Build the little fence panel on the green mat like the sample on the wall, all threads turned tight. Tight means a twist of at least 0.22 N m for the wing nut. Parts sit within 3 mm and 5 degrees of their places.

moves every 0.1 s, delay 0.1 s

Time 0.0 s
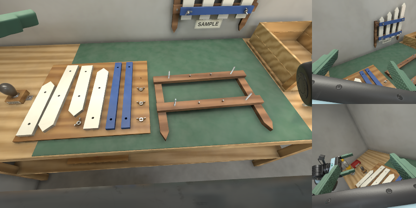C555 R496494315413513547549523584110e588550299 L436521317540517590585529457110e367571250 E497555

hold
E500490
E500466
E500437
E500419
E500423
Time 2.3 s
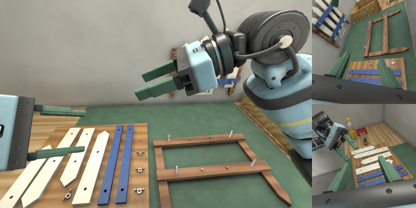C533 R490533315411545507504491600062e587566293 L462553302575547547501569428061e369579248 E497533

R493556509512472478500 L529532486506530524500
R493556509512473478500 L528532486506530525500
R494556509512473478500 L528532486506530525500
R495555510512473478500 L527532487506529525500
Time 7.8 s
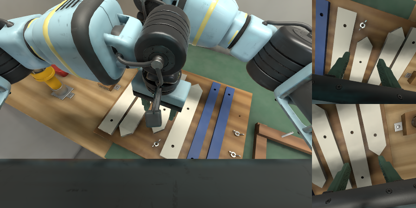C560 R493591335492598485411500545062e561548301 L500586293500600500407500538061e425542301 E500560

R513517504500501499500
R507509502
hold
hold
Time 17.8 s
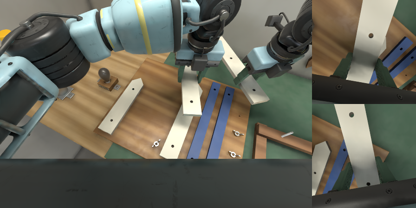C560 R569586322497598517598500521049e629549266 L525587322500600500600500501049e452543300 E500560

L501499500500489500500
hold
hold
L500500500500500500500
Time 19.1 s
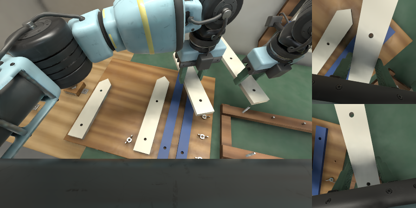C560 R569586322497598517598500521049e627549270 L525587323500600499598500521049e449543299 E500560

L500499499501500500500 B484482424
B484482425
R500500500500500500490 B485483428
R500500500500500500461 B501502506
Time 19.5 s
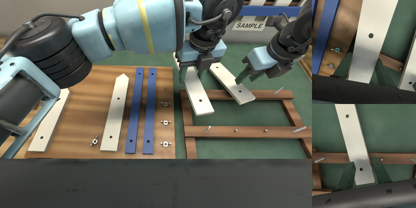C560 R569586322496598518598500521039e627549270 L525587323500600500598500521049e449543299 E500560

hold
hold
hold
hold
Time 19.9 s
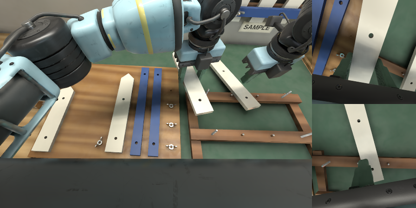C560 R570586322497599517598499521000e633549263 L526587322501600499598499521049e455543298 E500560

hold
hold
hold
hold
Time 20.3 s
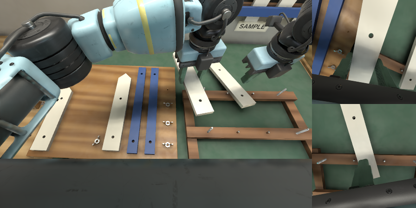C560 R569586322497598517598500521000e630549265 L525587323500600500598500521049e453543299 E500560

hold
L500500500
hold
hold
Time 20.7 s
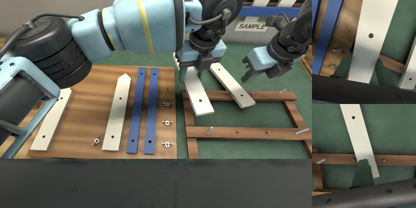C560 R569586322496598518598500521000e630549266 L525587323500600500598500521049e453543300 E500560

hold
hold
R496500515502498501540
R492501531503497502540
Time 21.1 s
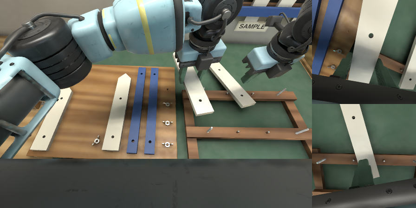C560 R569586323496598518598500522000e630549266 L525587323500600500598500521049e453543300 E500560

R489504542504496503540
R488509543505496503540
R492518529503497502528
R497524512
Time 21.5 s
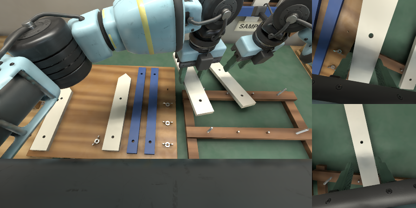C560 R565589340491597523596502527055e623552273 L525587323500600500598500521049e453543300 E500560

R500517503501500500500
R500506500
hold
hold
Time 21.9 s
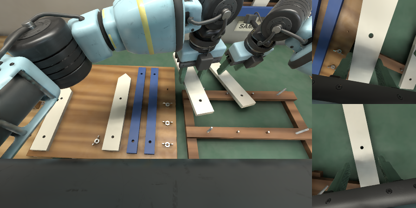C560 R564595341491597524596502528061e622555274 L525587323500600500598500521049e453543300 E500560

R501508499
R501517497
R501520496
R500516497
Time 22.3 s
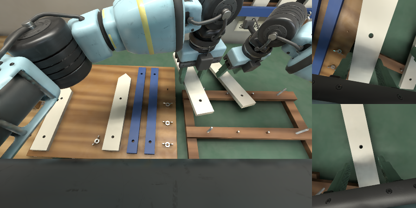C560 R564599341491597524596502528061e622556273 L525587323500600500598500521049e453543300 E500560

R500509499
hold
hold
R500500500500500500460
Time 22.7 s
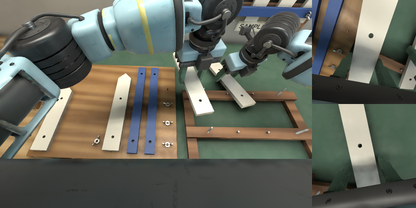C560 R564603340491597524596502528061e623558272 L525587323500600500598500521049e453543300 E500560

R500500500500500500460
R500500500500500500460
R500500500500500500490
R500500500500500500490
R500500500500500500490
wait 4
R500486500
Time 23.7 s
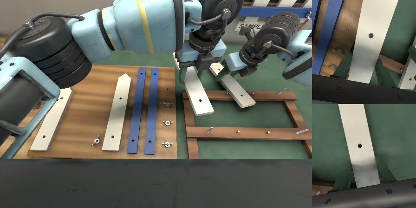C560 R564603340491597524596502528049e623558272 L525587323500600500598500521049e453543300 E500560

R501471499 L500499500
R504462495503501500500e507483497
R507464488505503500500e513484489
R511475482507504501500e518488480
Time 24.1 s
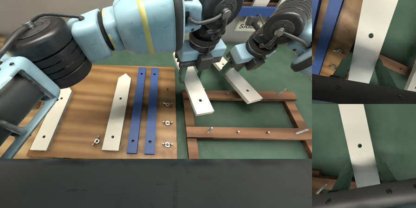C560 R565593339491596525596502527049e624554272 L525586323500600500598500521049e453543300 E500560

R512488481508505501500
R508496488
hold
R500500500500500500500
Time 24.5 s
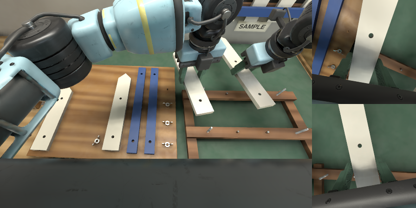C560 R569586333492593535598500521049e630551264 L525587323500600500598500521049e453543300 E500560

hold
hold
B500500499
B498498490
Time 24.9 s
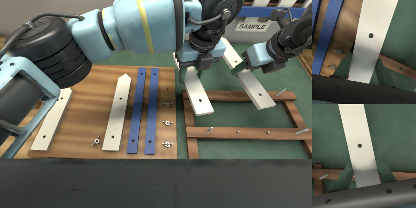C560 R569586332492593535598500521049e631550264 L525587323500600500598500521049e453543300 E500560

B495493473
R501500499 B491489455
B489486444
B488486442
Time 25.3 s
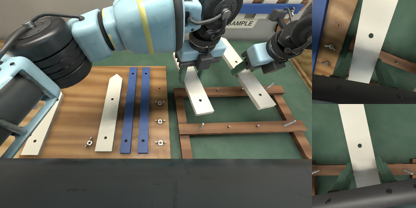C560 R570586332493593535598500521049e631550263 L525587323500600500598500521049e453543300 E500560

B489487449
B492491463
L499500500500499499500 B497496482
hold
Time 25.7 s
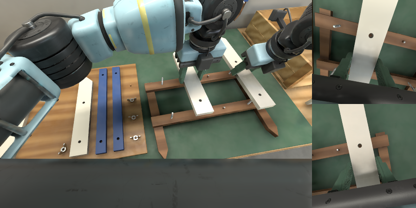C560 R569586333492593535598500522049e630551264 L525587323499600500598500521049e452543300 E500560

hold
hold
hold
R503503499 L502509499
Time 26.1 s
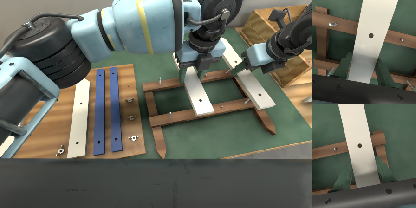C560 R569586332493593535598500521049e631551263 L525587323501600500598499522049e453543300 E500560

R504507500501501501500 L502518500
R504506501 L502521500501500500500
R502501500501500500500 L503518499
L502511499
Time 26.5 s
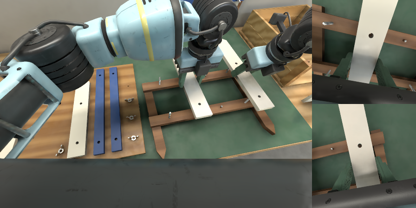C560 R571588332492593536598501521049e632551262 L526593323500600501598499522049e453546300 E500560

hold
R500500500
hold
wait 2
R498504508 L499505500
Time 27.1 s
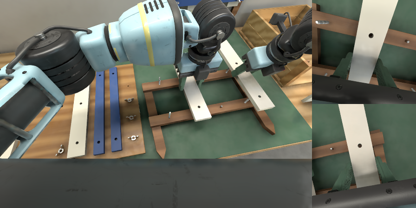C560 R571588332492593536598500521049e632551262 L527595322500600501598499522049e453547299 E500560

R496507514 L498510500
R497508511 L498512501
R499505504 L499510500
R500504500 L500509499
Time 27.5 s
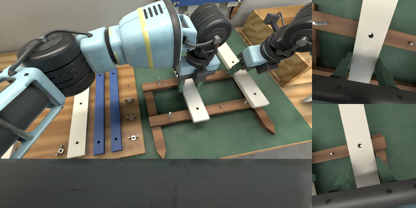C560 R570590336492593536598500521049e630553264 L526599323500600501598499522049e453549299 E500560

R500504500 L501509499
R500506500 L500506501
R500507500
R500505500
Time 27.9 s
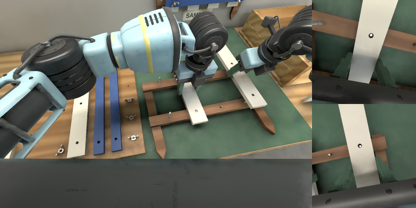C560 R570593337492593536598500521049e630553264 L526602323501600501598499522049e453551299 E500560

hold
hold
hold
R500507500
R500514500
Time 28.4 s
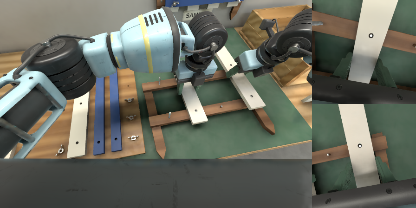C560 R570594337492593536598500521049e630554264 L526602323501600501598499522049e452551299 E500560

R500518500
R500516500
R500510500
hold
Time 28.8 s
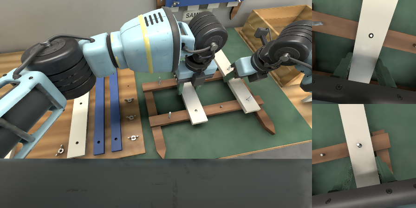C560 R570601337492593536598500521049e629556263 L526602323500600501598499522049e452551299 E500560

hold
R500502500500501501512 L501501500500500500512
hold
R500501500500500500500
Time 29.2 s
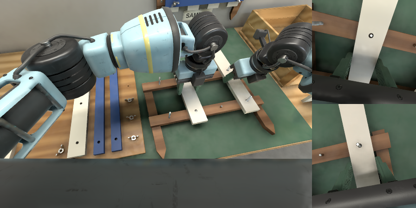C560 R570601337492593536598500521054e629557264 L526602323501600501598499522057e453551299 E500560

hold
R500492499 L499492500
R500479500 L499479500
R491472500500501500500 L492472501501500500500
